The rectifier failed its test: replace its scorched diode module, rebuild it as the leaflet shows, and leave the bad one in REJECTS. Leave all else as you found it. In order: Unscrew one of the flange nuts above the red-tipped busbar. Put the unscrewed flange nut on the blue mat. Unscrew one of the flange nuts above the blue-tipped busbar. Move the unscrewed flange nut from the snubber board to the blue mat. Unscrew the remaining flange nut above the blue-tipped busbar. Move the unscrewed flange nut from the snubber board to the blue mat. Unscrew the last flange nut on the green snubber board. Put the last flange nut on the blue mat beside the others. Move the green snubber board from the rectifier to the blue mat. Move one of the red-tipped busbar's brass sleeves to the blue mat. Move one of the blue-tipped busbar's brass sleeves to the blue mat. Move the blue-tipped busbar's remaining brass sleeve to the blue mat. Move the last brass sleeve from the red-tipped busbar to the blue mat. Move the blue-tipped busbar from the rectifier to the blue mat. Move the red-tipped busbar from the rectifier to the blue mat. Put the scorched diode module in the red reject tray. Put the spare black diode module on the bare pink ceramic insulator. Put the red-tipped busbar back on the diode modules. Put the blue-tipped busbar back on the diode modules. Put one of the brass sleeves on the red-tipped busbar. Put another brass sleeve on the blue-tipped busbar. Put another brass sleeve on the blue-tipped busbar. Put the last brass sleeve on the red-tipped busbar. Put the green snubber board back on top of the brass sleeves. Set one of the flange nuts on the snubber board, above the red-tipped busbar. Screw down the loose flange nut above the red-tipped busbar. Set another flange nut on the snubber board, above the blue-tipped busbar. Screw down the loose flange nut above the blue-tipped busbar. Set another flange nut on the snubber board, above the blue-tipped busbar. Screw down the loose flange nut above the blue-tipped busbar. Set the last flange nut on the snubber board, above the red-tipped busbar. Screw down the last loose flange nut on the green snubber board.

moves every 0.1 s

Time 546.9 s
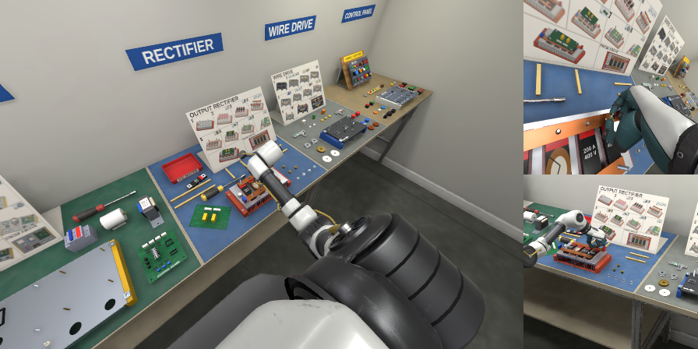C547 R505654402500600504500496600002t518534606i518558608m507543569r490540561l479539556e542623306 E461548

R499481499m500500497l500500498
R503482502500498500500m500500497r500501497l500500498
R510482509500496500500
R522490519500492500500m500500497r500501497l500501498
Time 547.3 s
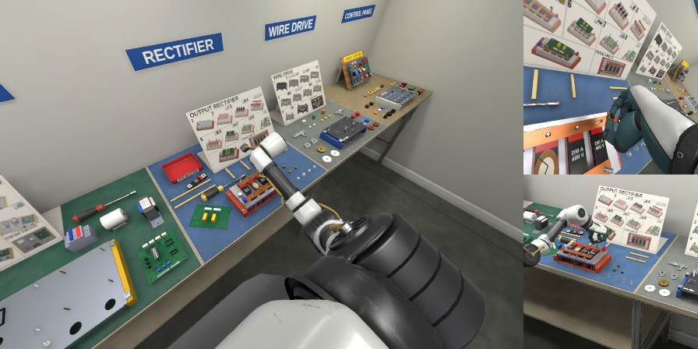C547 R508648405500600504496496600002t518534606i518558608m507543565r490541558l479540553e545621309 E461548

R533503531500488500500
R542512538500485500500
R545514541500484500500m500502499r499501499l500501499
R540519537500486500500
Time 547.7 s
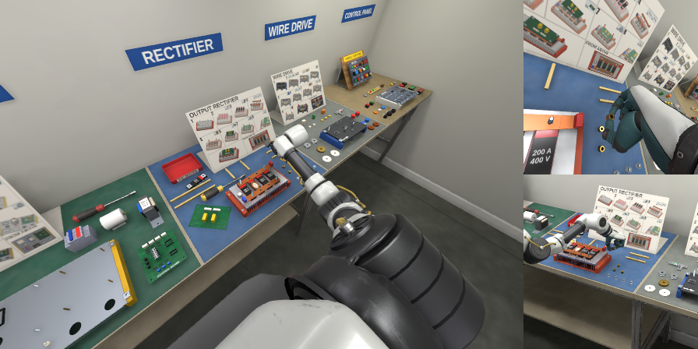C547 R525653421500600503474497597002t518534606i518558608m507545563r490542556l478541551e555611318 E461548

R530527529501489501500
R522533520501492500500
R512535510501496500500
R503533502
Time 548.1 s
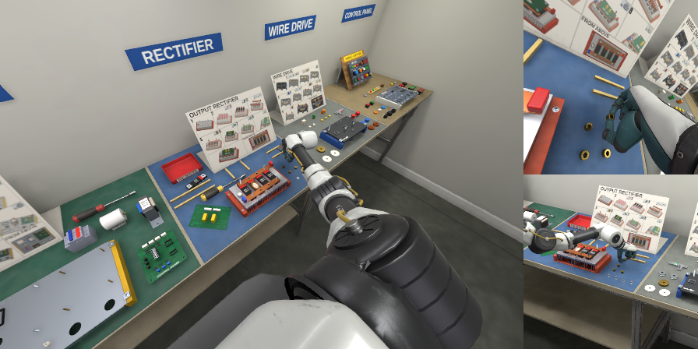C547 R533668429498600502466497594003t518534606i518558608m507545563r490542556l478541551e549605326 E461548

R499527498
R499517497
R499507498
R499501498
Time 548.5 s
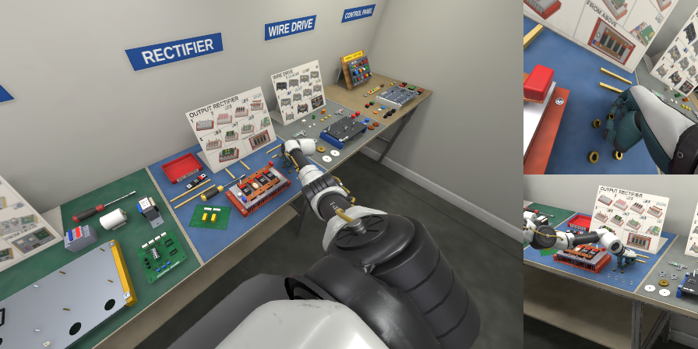C547 R532674429498600503466497594003t518534606i518558608m507545563r490542556l478541551e544604328 E461548

hold
R500498497
hold
hold
Rt500503499i501495498r500501500
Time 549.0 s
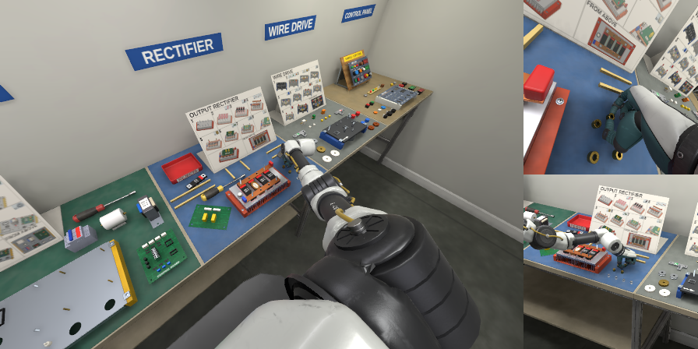C547 R532674429498600503466497594003t518534606i518558608m507545563r490542556l478541551e543604328 E461548

Rt500501499i500499499r500501500
Rt500499500i500501500r500499500
Rt500496500i500503500r500499500
Rt500494500i499506500m500500501
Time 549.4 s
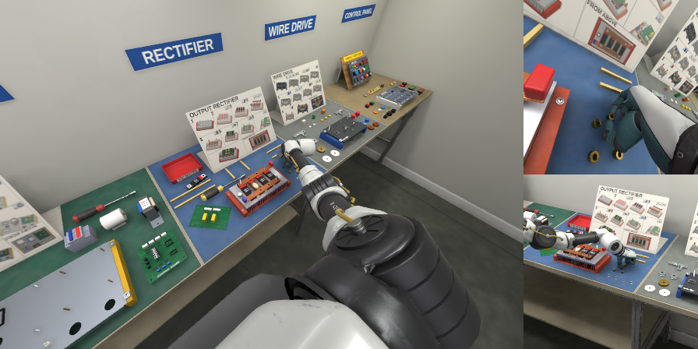C547 R533675429499600503466497594007t518531606i518560608m507545563r490542556l478541551e543604328 E461548

Rt500493501i499508500m500499505r500498503l500499504
Rt500498501i499506500m500499506r500499506l500499503
Rm500500506l501498504
R500496498t500501500i500499500m499500506r500500503l501499504
